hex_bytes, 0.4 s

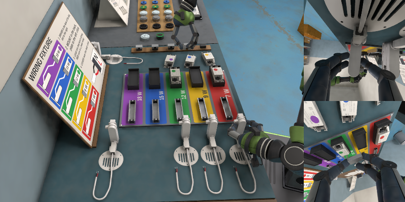R 123 627 996, 5 77 -64, 97 -20 -16, 19, tips 0 -19 144, 12 25 147, -12 10 143. L 278 702 607, -6 42 91, -100 0 -6, 23, tips 0 21 146, 12 -19 147, -12 -20 147. Base. Camera 764, -2 69 73, 100 3 0

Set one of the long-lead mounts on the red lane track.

800800800800800800F8180080080080080080080080080072586D72C7AE859829F5680065872D8009047818008FB77F800800800
